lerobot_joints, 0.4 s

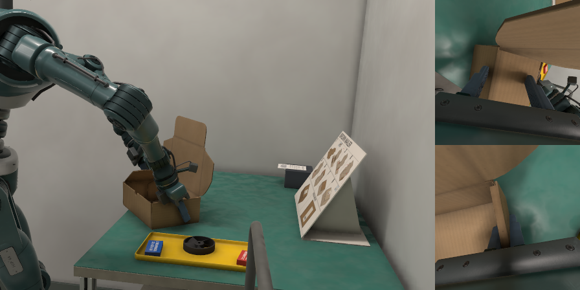R joints 61 47 -104 95 32 -46 74, 486 -233 786, 46 3 -89, 7 -100 0, 9. L joints 80 26 -124 95 15 -13 143, 473 -11 864, 35 -65 -67, 5 -71 71, 68. Torso joints 472. Base. Camera -43 -1393 1251, 47 86 -19, 88 -46 6
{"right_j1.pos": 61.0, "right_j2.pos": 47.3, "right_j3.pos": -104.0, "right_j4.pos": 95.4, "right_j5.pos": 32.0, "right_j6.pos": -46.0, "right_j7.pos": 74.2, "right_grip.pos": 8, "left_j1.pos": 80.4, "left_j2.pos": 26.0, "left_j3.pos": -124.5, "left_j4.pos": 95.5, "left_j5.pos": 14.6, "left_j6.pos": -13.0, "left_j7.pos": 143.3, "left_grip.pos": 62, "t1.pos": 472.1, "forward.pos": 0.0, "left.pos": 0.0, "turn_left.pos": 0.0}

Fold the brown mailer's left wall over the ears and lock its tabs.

{"right_j1.pos": 59.8, "right_j2.pos": 46.9, "right_j3.pos": -104.0, "right_j4.pos": 94.5, "right_j5.pos": 29.8, "right_j6.pos": -45.0, "right_j7.pos": 75.4, "right_grip.pos": 4, "left_j1.pos": 84.0, "left_j2.pos": 15.3, "left_j3.pos": -127.6, "left_j4.pos": 95.5, "left_j5.pos": 31.0, "left_j6.pos": -32.7, "left_j7.pos": 132.2, "left_grip.pos": 62, "t1.pos": 471.4, "forward.pos": 0.0, "left.pos": -0.1, "turn_left.pos": 0.0}
